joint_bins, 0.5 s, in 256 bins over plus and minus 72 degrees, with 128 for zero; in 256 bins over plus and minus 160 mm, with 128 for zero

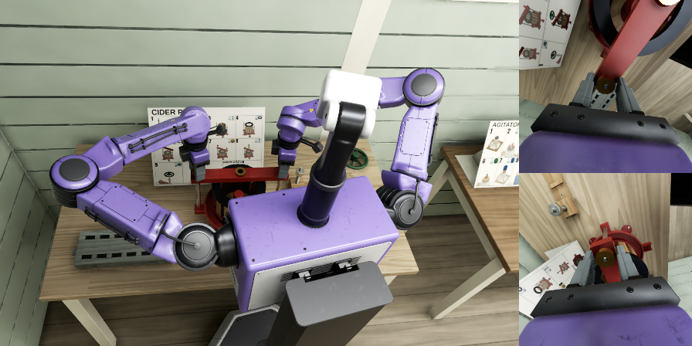R joints 137 26 51 123 102 70 163, 378 -77 273, 0 -1 -100, -95 32 0, 41. L joints 115 56 68 122 -49 -98 -166, 422 189 273, 0 1 -100, -98 -19 0, 41. Torso joints 800. Base. Camera -317 287 1198, 58 -24 -78, -27 -96 9

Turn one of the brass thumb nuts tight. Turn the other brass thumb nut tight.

124 131 132 128 122 132 36 111 142 124 113 128 130 138 215 111 128 128 128 128
